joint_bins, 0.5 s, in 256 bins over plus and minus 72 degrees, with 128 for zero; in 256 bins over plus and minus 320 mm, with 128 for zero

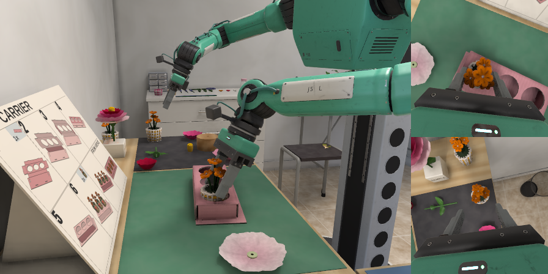R joints 63 66 -83 117 47 -69 -109, 561 -350 146, 43 -9 -90, -21 -98 0, 70. L joints 48 50 -75 109 33 -69 -116, 585 245 60, 47 1 -88, 0 -100 -1, 56. Torso joints 710. Base. Camera 816 843 346, -32 -91 -27, -94 33 0

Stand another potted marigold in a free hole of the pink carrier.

123 119 123 108 122 142 126 199 129 129 129 131 129 126 128 199 129 128 128 128
